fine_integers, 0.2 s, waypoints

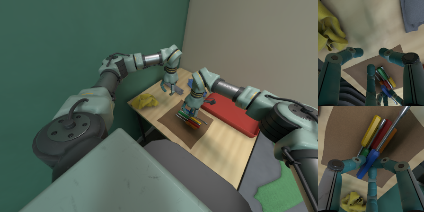R 484 148 80, -1 0 -100, -100 7 0, 13, tips 0 -20 146, 8 8 142, -8 8 142. L 538 338 105, 0 0 -100, 100 -6 0, 36, tips 0 26 146, 22 -13 146, -22 -13 146. Base. Camera 86 52 590, 49 41 -77, 64 -77 0
48372,14825,8012,21427,-22883,-4,1293,0,-2014,14630,817,827,14209,-812,834,14203,53750,33788,10472,22879,21480,13,3608,0,2644,14624,2222,-1299,14624,-2250,-1290,14644,0,0,0

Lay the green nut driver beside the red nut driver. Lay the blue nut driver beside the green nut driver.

48819,17145,6426,21552,-22860,-1,0,0,-749,14082,350,216,13868,-355,226,13870,53753,33771,10475,22880,21480,10,3691,0,2654,14623,2248,-1325,14635,-2331,-1302,14663,5,7,0
